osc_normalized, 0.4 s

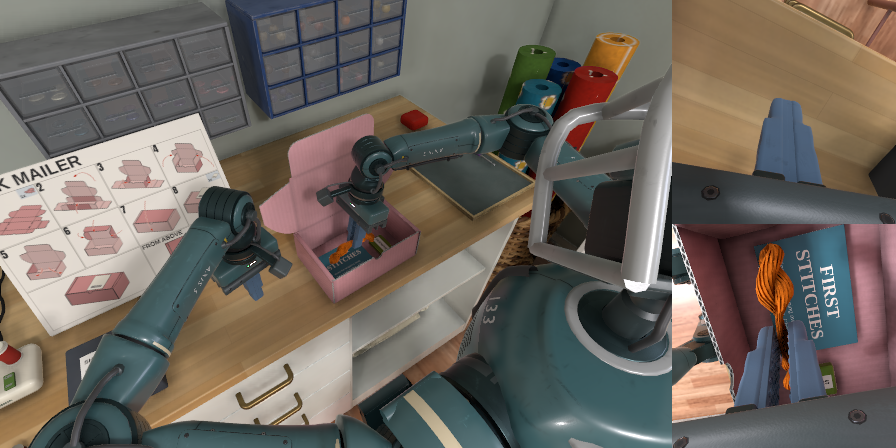R 450 35 102, 0 18 -98, 100 3 0, 9. L 422 274 141, -1 1 -100, -20 98 1, 0. Base. Camera 29 325 706, 59 -34 -73, -54 -84 -4

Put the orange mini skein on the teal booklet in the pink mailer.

[0.004, 0.005, -0.398, 0.005, 0.011, 0.004, 0.84, 0.000, 0.000, 0.000, 0.000, 0.000, 0.000, 1.00, 0.000, 0.000, 0.000]
